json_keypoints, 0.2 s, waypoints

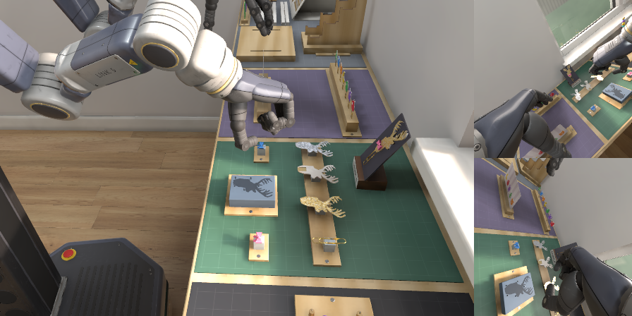R 535 -192 117, 17 -17 -97, 85 53 6, 15, tips 17 25 107, 17 68 107, 6 43 74, -10 40 66, -22 39 60. L 511 52 208, 7 -17 -98, -92 36 -13, 96, tips 15 12 123, 21 -106 124, 4 -106 125, -13 -107 122, -28 -104 102. Camera 457 -671 475, 5 78 -63, 100 -9 -3
{"right": {"points": [514.8, -171.6, 233.9, 520.2, -201.0, 116.3, 550.3, -182.3, 118.4], "thumb": [17.3, 25.3, 106.7], "index": [17.1, 68.1, 107.3], "middle": [6.1, 43.5, 74.3], "ring": [-10.0, 40.0, 66.1], "little": [-21.7, 39.0, 59.9]}, "left": {"points": [503.1, 72.8, 326.3, 457.8, 73.5, 201.0, 564.9, 31.4, 215.7], "thumb": [15.0, 12.0, 123.1], "index": [21.1, -105.6, 124.2], "middle": [4.0, -106.2, 125.3], "ring": [-12.6, -106.9, 121.5], "little": [-28.2, -104.4, 102.2]}}

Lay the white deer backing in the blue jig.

{"right": {"points": [532.5, -163.5, 220.5, 551.3, -194.1, 104.7, 574.4, -167.9, 106.8], "thumb": [17.0, 24.7, 106.1], "index": [16.9, 67.7, 107.4], "middle": [6.5, 43.5, 74.3], "ring": [-10.0, 40.0, 65.9], "little": [-21.0, 39.0, 59.9]}, "left": {"points": [503.2, 72.3, 326.0, 457.9, 73.0, 200.6, 565.0, 30.9, 215.4]}}
